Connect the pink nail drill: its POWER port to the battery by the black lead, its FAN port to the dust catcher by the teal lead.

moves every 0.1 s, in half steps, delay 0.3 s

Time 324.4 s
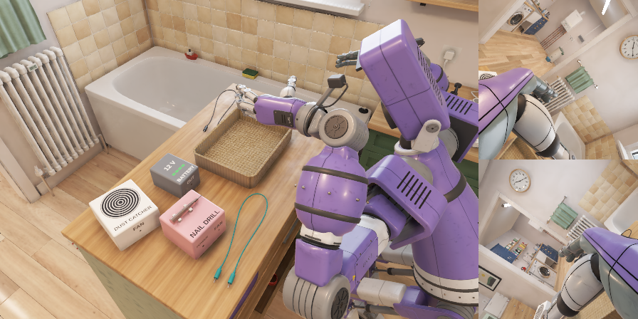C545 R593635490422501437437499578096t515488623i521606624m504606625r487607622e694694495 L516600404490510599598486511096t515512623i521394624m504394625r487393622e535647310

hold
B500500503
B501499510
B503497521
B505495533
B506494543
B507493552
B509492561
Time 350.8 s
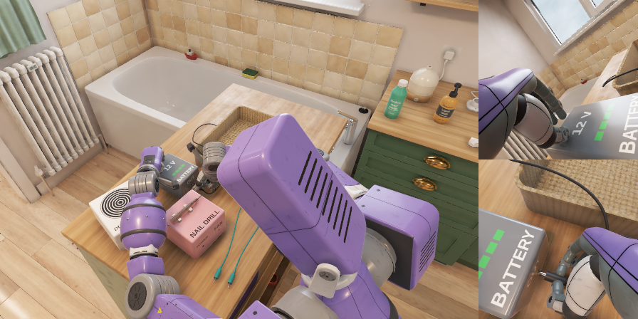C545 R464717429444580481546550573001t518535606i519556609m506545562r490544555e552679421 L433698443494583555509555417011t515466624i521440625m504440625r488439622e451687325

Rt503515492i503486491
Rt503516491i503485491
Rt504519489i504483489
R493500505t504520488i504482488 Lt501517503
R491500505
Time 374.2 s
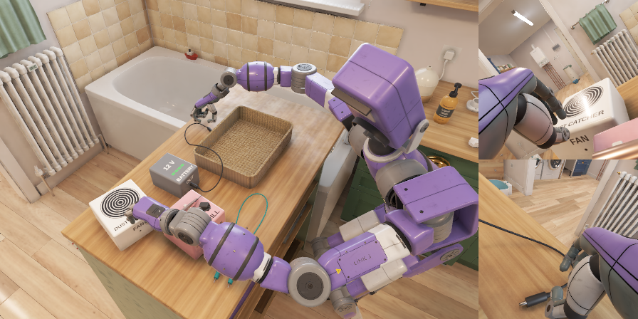C545 R462718520499595470400500504014t517527606i517568607m507544574r490540566e560669525 L432693384452584525574555461012t515467624i521440625m504440625r488439622e539684333

R500500496497496499500t500502500i500498500m499500500r500499500
Rt501500501i500501501m500500501r500500501
Rt500499500
hold
R501500504500494500500
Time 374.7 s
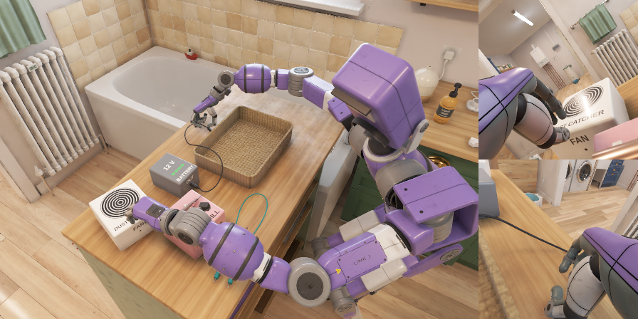C545 R463717513504593463401500490011t517528606i517566607m506543574r490540566e558670524 L432693384452584525574555461012t515467624i521440625m504440625r488439622e539684333

R507500508503482501500e485500495
R511500513503474501500e484500491
R510500515503472501500
R510500515502470499500
R510500515504470500500
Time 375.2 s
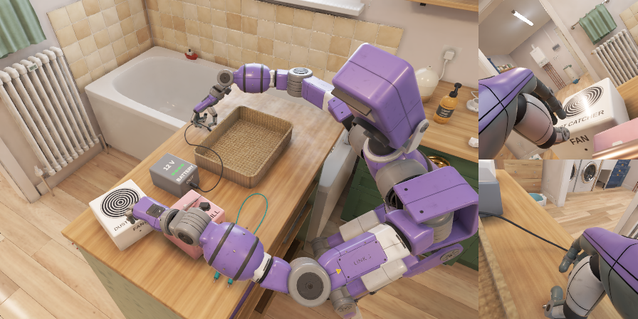C545 R464717514506593464402500482013t517527606i518567608m507543574r490540566e556670523 L432693384452584525574555461012t515467624i521440625m504440625r488439622e539684333

R511500511504476500500
hold
hold
hold
hold
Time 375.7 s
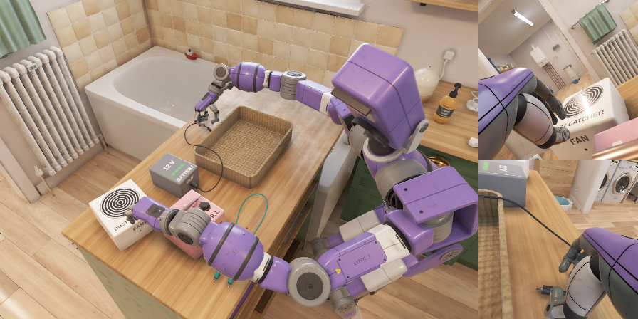C545 R467717518513594469408500460013t517527606i518567608m507543574r490541566e550672519 L432693384452584525574555461012t515467624i521440625m504440625r488439622e539684333

hold
R498524501500496500500
R497544499500492500500
R499546498
R500530500
R500516500
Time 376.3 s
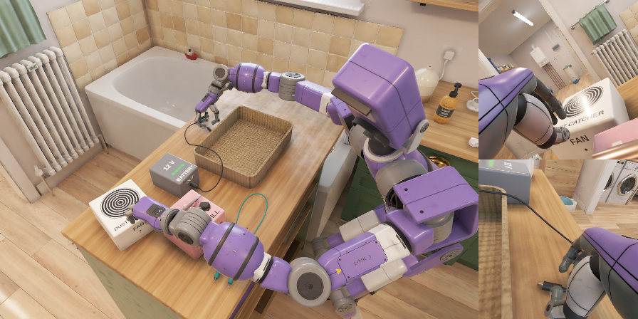C545 R467722518515594469410500457013t517527606i518567608m507543574r490541566e548673517 L432693384452584525574555461012t515467624i521440625m504440625r488439622e539684333

hold
hold
Rt500502501i500497500
Rt500504501i500495501
Ri500495500
Rt500504500i501495500
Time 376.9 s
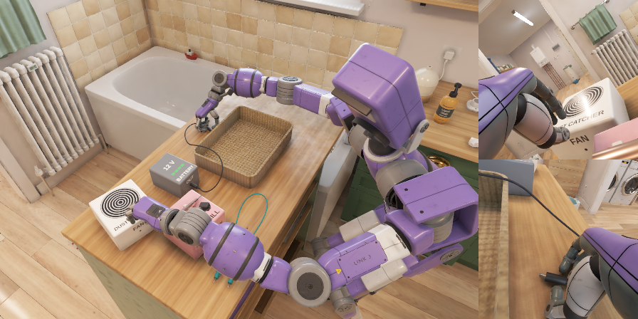C545 R467725518515594470410500456013t517527606i518566608m507543574r490541566e547675516 L432693384452584525574555461012t515467624i521440625m504440625r488439622e539684333

Rt500503500i501495500
Rt500503500i501495500
Rt499503500i500495500
Rt500501500i500498500
Rt500505498i501495497m500500499r500500498
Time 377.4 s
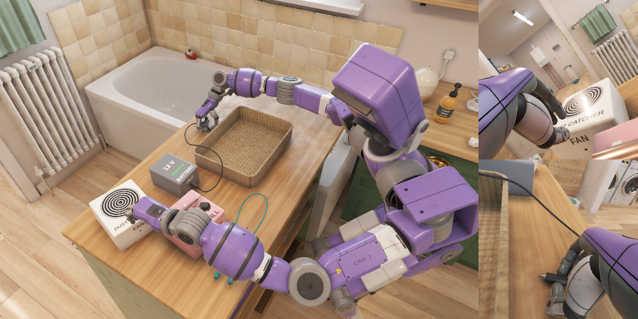C545 R467725518515594470410500456004t518532606i519558608m507543574r490541566e547675516 L432693384452584525574555461012t515467624i521440625m504440625r488439622e539684333

Rt501513494i502489493m500500497r500500497
Rt502518490i504484489r500500497
Rt502516491m500500497r500500497
Rt502518490i504483490m500500497r500500497
Rm500500497r500500497
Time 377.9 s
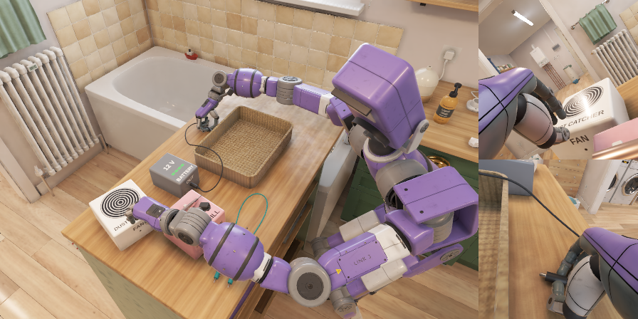C545 R467726518515594470410500456001t518534605i519556606m507544572r490541564e547675516 L432693384452584525574555461012t515467624i521440625m504440625r488439622e539684333

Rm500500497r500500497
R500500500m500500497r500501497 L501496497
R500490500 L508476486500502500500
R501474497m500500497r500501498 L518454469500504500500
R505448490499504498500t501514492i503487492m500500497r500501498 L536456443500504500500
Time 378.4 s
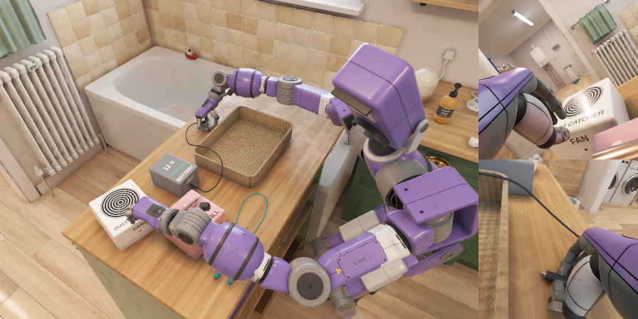C545 R467726518515594470410500456000t519534606i519556607m507544567r490541559e547675516 L432693384452584525574555461012t515467624i521440625m504440625r488439622e539684333

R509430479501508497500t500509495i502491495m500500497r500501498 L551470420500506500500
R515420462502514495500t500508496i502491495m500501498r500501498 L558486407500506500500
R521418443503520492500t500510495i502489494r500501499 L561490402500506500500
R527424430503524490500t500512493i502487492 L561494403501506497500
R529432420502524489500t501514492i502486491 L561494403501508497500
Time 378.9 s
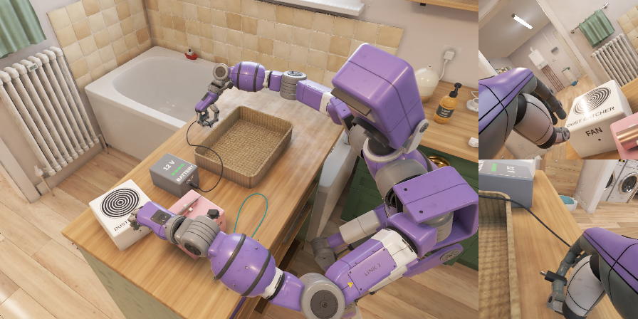C545 R468712513515594470408502461000t518534606i519556608m507544563r490543556e554670522 L442684369452584527572555458012t515467624i521440625m504440625r488439622e546684318

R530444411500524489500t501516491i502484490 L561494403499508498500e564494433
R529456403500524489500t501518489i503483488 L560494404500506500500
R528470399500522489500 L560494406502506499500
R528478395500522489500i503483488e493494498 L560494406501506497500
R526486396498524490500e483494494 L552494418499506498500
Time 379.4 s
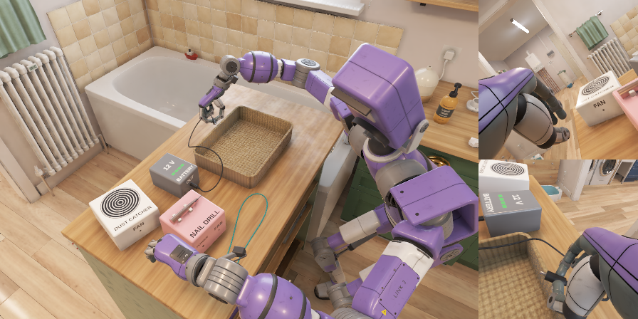C545 R476696492517594469402512482001t518535606i520556608m507545563r490543555e563663527 L458682344454584529570555454012t515467624i521440625m504440625r488439622e562684301

R526492394498524490500e469504486 L542494432500506500500
R526498394498524488500e461512483 L524498461
R525500392498524488500e447514473 L507500484
R526500394498524488500e440512467 L500502500499500498500
R525500392498522490500 L500500500
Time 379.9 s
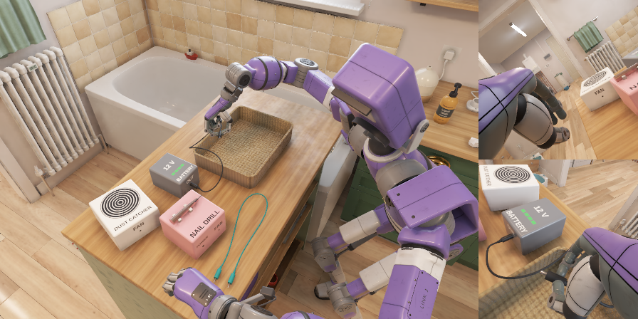C545 R484692465518592465402521503000t518535606i519556608m507545563r490543555e558663525 L471680326455583532568555451012t515467624i521440625m504440625r488439622e574683293

R525500392498522490500
R522500391498524490500
R520500391498524488500
R517502393496524489500
R513502390496524491500e426502415
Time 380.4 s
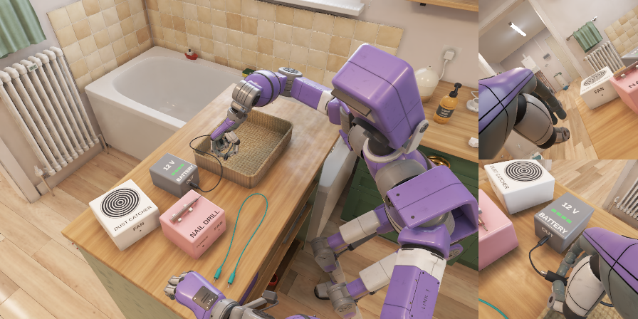C545 R491692437519590460407530522000t518535606i519556608m507545563r490543555e540667513 L471681326456584532568554451012t515467624i521440625m504440625r488439622e574683293

R510504391496524491500e433498410
R507504390496522491500
R504504389495524491500
R501504390495524491500e456480401
R498504389495524491500e464476400
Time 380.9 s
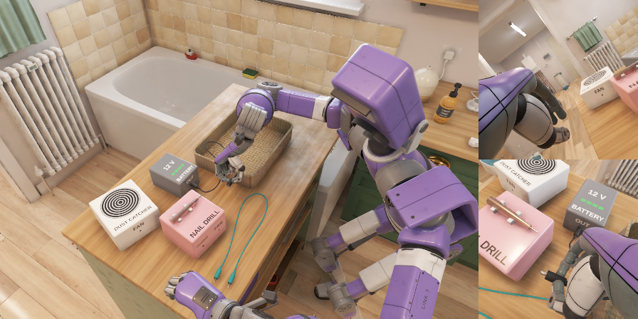C545 R494693409518587454417539540000t518535606i519556608m507545563r490543555e523668490 L471681326456584532568554451012t515467624i521440625m504440625r488439622e574683293

R495504393493522492500e473484401
R494506395493522492500
R492506407493520494500
R495504425494516496500
R498502456497510499500
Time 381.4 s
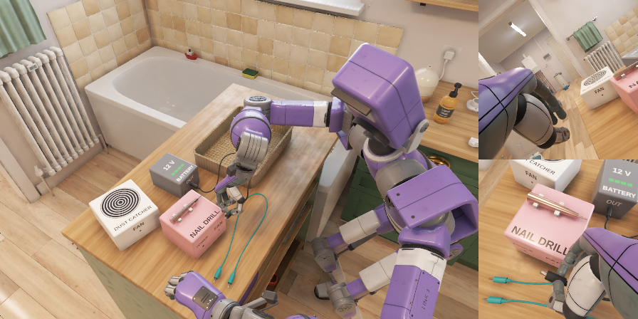C545 R494694380515583446430548554000t518535606i519556608m507545563r490543555e514665463 L471681326456584532568554451012t515467624i521440625m504440625r488439622e574683293

hold
Rt502515491i504484489
R499500503498500501500t501511494i503488492m500501499
R500500500t500507497i502492495
hold
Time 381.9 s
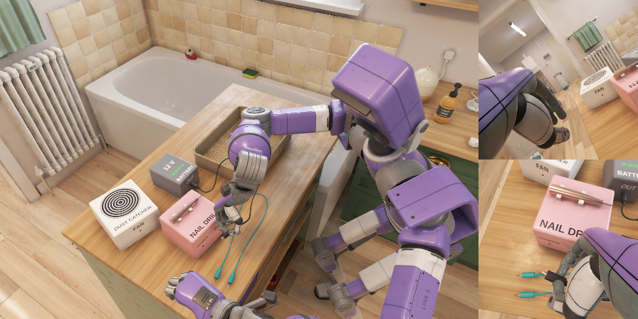C545 R493694370512582444436550558000t518535606i519556608m507545563r490543555e514664453 L471681326456584532568554451012t515467624i521440625m504440625r488439622e574683293

hold
Rm500500501 B500501498
B500503496
B499506494
B499508492
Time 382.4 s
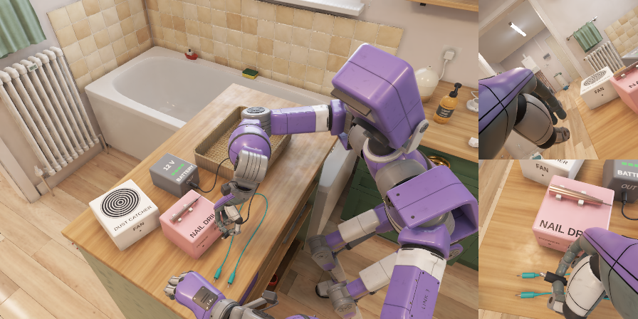C545 R493694370512581443436550558002t518534606i520556608m507546562r490543555e514665453 L471681326456584532568554451012t515467624i521440625m504440625r488439622e574683293

B498510490
B498511488
B498513486
B498515483
B498518481
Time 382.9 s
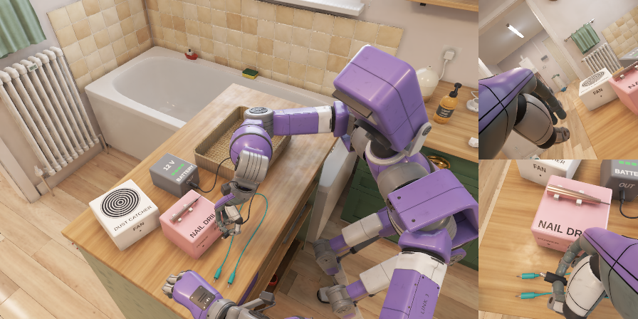C545 R494694370510581443437550560002t518534606i520556608m507546563r490543555e516665453 L469681327457584533567554449012t515467624i521440625m504440625r488439622e572683290

B498519479
B498521477
B497523475
B497525473
B497525472
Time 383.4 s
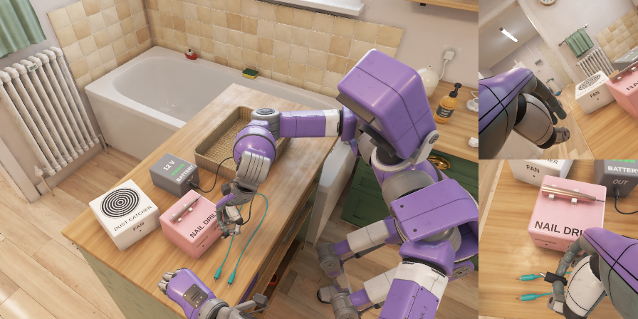C545 R493694370506581442442550564002t518534606i520556608m507546563r490543555e522665451 L466681328459584536563554445012t515467624i521440625m504440625r488439622e566683285

B497527471
B497529469
B496531467
Rt502508496 B496532465
B496533464
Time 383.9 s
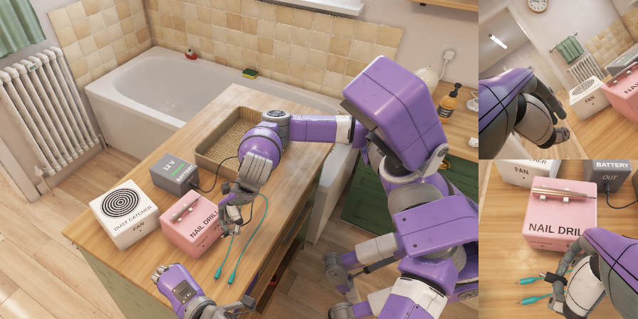C545 R493694370500581442449550570002t518534606i520556608m507546563r490543555e530665448 L462681332463584540557554438012t515467624i521440625m504440625r488439622e557683278

B497534462
B497535461
B496536460
B495538459
B495539458
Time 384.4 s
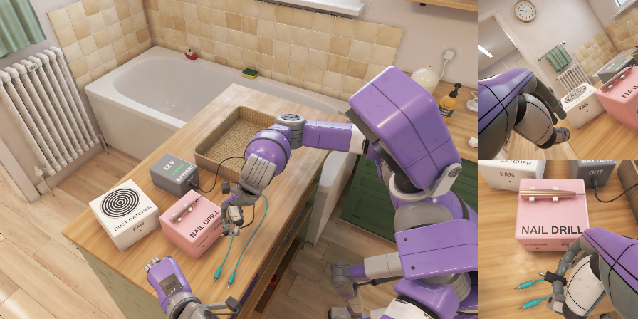C545 R494694370492581442458550576002t518534606i520556608m507546563r490543555e540665443 L458681336469584544548554431012t515467624i521440625m504440625r488439622e544683271

B496541457
B496540456
B496541455
B496541455
B496543454
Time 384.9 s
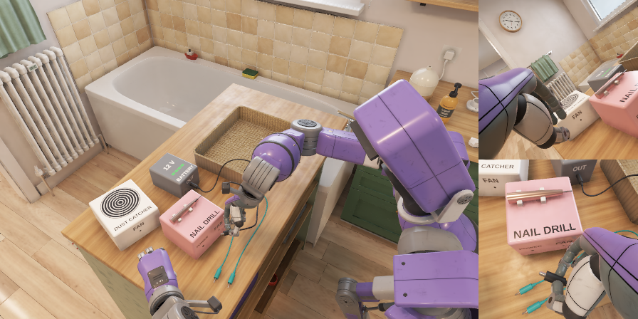C545 R494694370483581444470550581002t518534606i520556608m507546563r490543555e551665435 L453681342476584549537554425012t515467624i521440625m504440625r488439622e529683264

B496543454
B496543454
B495543453
B495543452
B496544452
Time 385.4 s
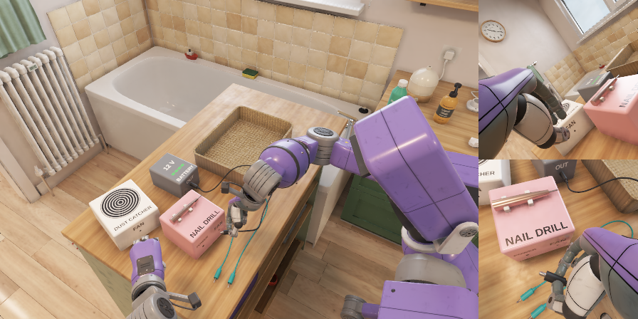C545 R494694371474581448484550585002t518534606i520556608m507546563r490543555e561665424 L449681350484584552524554420012t515467624i521440625m504440625r488439622e511683260

B496543453
B496543454
B496542454
B496543453
B495541455
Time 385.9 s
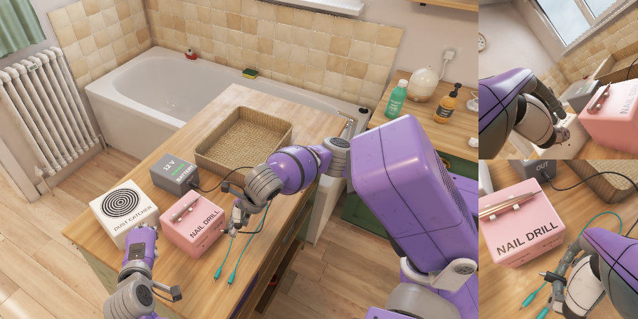C545 R494694371466581453499550587002t518534606i520556608m507546563r490543555e569665412 L446681358493584554510554417012t515467624i521440625m504440625r488439622e492683259

B495541455
B496541455
B496540456
B496539458
B496538458
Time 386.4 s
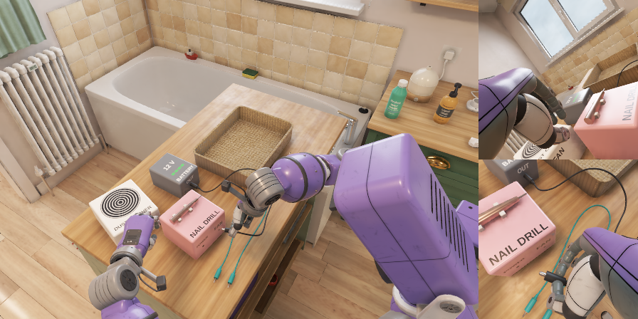C545 R495694371458581459513550586002t518534606i520556608m507546563r490543555e576665400 L446680366502584554496554416012t515467624i521440625m504440625r488439622e474683261

B496537460
B496536461
B496535462
B496534463
B496533464
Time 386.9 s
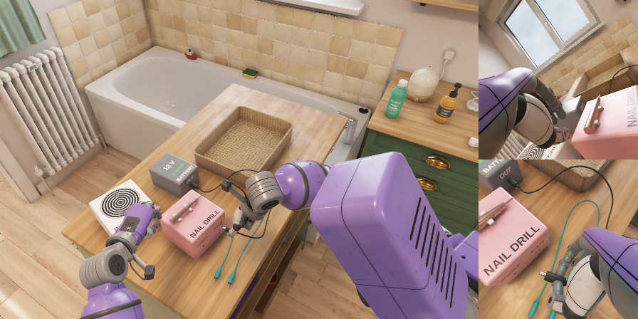C545 R495694371453581465526550583002t518534606i520556608m507546563r490543555e579665388 L445681373510584553484554418012t515467624i521440625m504440625r488439622e458683266

B497531467
B497530468
B497528470
B497526471
B497524472
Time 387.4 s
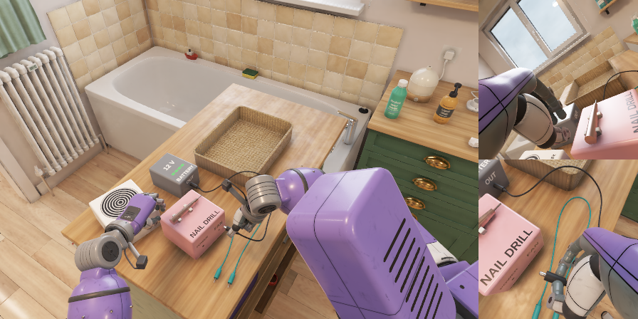C545 R495694371449581472536550579002t518534606i520556608m507546563r490543555e581665377 L446681380517584552474554420012t515467624i521440625m504440625r488439622e445683271

B497522475
B497521477
B497520479
B498518481
B498516483
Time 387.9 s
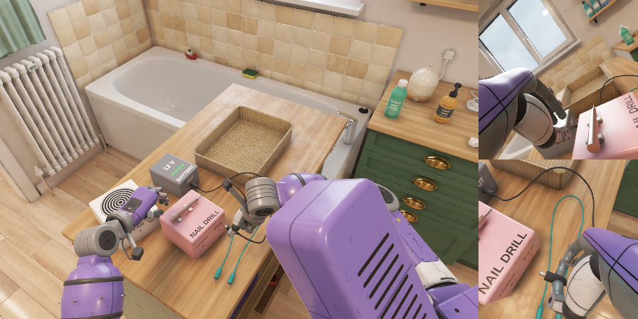C545 R495694371447581477543550575002t518534606i520556608m507546563r490543555e581665369 L448681384522584550466554423012t515467624i521440625m504440625r488439622e436683276

B498514485
B498512487
B499509489
B499507492
B499506494
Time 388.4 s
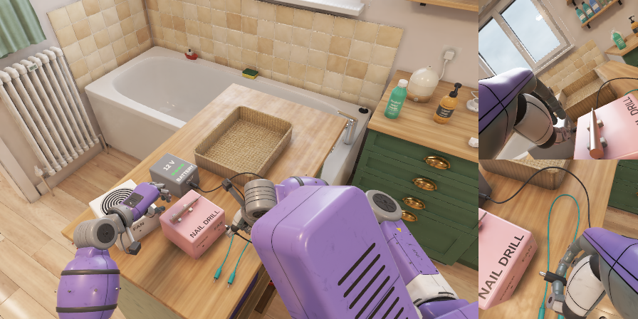C545 R495694371445581480548550572002t518534606i520556608m507546563r490543555e581665363 L448681387525584548462554425012t515467624i521440625m504440625r488439622e431683280

B500504496
hold
hold
hold
hold
